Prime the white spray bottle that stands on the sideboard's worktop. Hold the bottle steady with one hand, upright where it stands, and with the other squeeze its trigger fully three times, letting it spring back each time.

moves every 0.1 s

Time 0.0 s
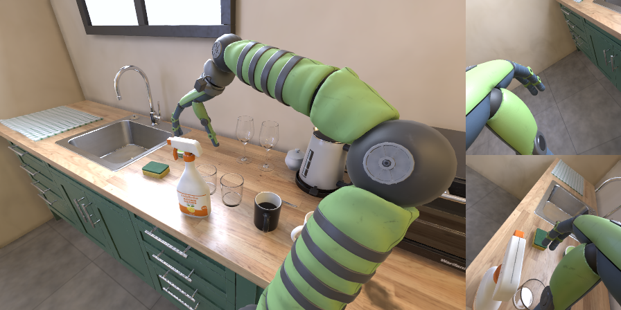C531 R473568390500600500414500551118t515472641i523610644m506610644e549534304 L357566315500600500586500449118t515527641i523390644m506390644e415536216

R501499498 L501499498
R501500499499500500500 L507499500502502499500
R501502500497499501500 L516500502506505497500
R501504502495498502500 L528501505510509495500
R501507503493497503500 L538502507514512493500
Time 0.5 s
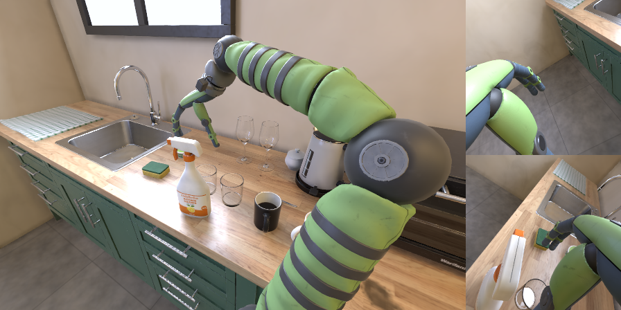C531 R474569391499600497414501551118t515472641i523610644m506610644e548534305 L361566316502600504584500445118t515527641i523390644m506390644e416535212

R502508504492496504500 L545503509516513491500
R502509504491496504500 L548503510516512490500
R502509504491496504500 L549504512516511489500
R501509504491497504500 L549504513516510488500
R501510503490497504500 L548505514516509487500
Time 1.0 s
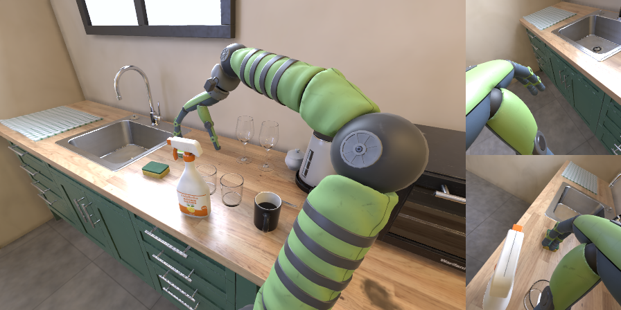C531 R474573392494599484411502546118t515472641i523610644m506610644e546534310 L382568323519595525573503432118t515527641i523390644m506390644e417532201

R501510503490497504500 L548505514516507487500
R502510503491496504500 L548505515515506486500
R502510503491496504500 L548505516515504486500
R501510503491496504500 L547506517515503486500
R501510503491496504500 L547506517515501486500
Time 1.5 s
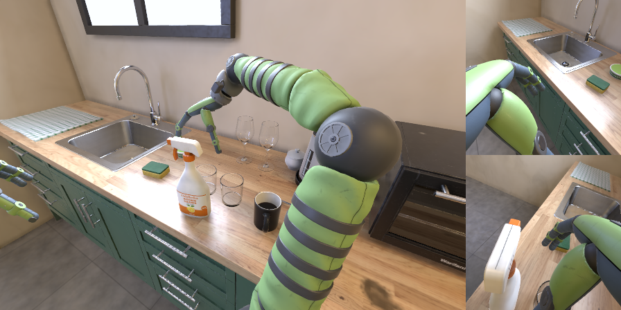C531 R474577393490595471409503541118t515472641i523610644m506610644e542534315 L401569330537583541569505428118t515527641i523390644m506390644e419531195

R501510503491497504500 L547506517515500486500
R501510503491497504500 L547506518515498486500
R501510503490497504500 L548507519514497486500
R501510502490496504500 L547508519514496486500
R501509502491496504500 L545507518514495487500
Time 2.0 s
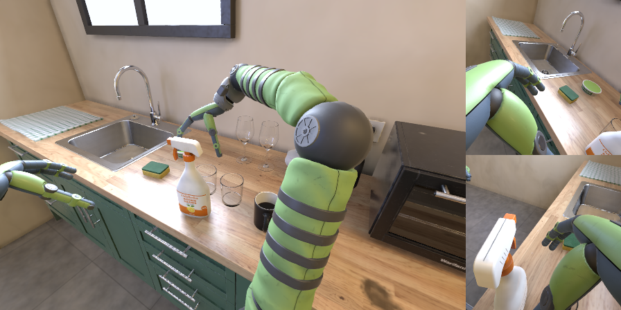C531 R474581394487590459407503536118t515472641i523610644m506610644e536533320 L420571339550565557572505431118t515527641i523390644m506390644e421530194

R501508501492497504500 L541507517513494489500
R501507501493497504500 L537506515512494490500
R501507501494498503500 L533505513510494491500
R500506501495498502500 L529504511509494492500
R500506500495498502500 L526503510508494493500
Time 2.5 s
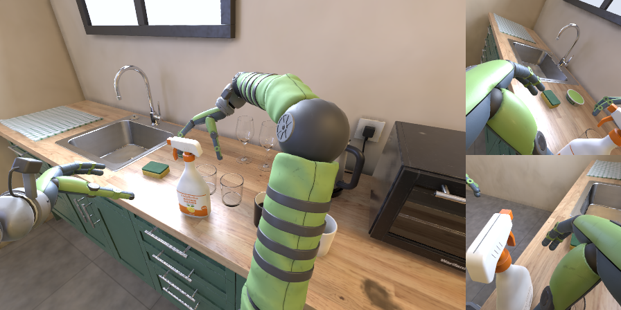C531 R474584395485585450405502533118t515472641i523610644m506610644e530534325 L434573346552550569578505438118t515527641i523390644m506390644e430528197

R500505500495498502500 L524503509508494494500
R500505500495498502500 L526503511509493494500
R500506500495498502500 L529504513510491493500
R501506500494498503500 L533504514511490493500e554500519
R501508501493497503500 L537505517513487492500e562504523
